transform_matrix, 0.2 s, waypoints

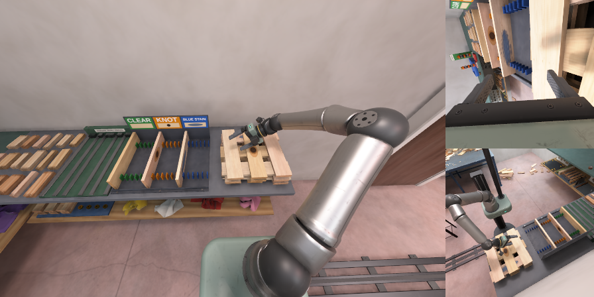R 549 58 179, -1 81 -58, 2 -58 -81, 97. Base. Camera 11 147 739, 67 -2 -74, -3 -100 0
matrix: 1.000 0.017 -0.007 0.549 0.016 -0.584 0.812 0.058 0.009 -0.812 -0.584 0.179; gripper: 0.097
base: 0.000 0.000 0.000

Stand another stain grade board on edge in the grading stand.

matrix: 1.000 0.012 -0.011 0.546 0.015 -0.518 0.855 0.006 0.004 -0.855 -0.518 0.181
